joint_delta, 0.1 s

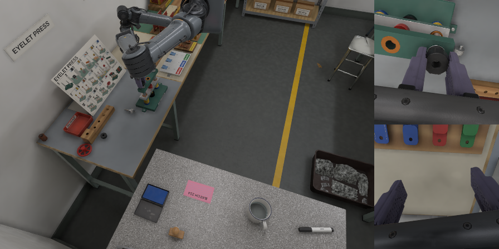R joints 18 -7 -7 92 -13 -111 21, 516 -138 936, 0 0 -100, 0 100 0, 94. L joints 98 65 -116 132 -73 -11 140, 327 299 994, 1 0 -100, 24 97 0, 30. Torso joints 513. Base. Camera -63 1172 1919, 9 -55 -83, -99 -12 -4

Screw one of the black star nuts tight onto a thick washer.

L494498498498505494499491 B500500500
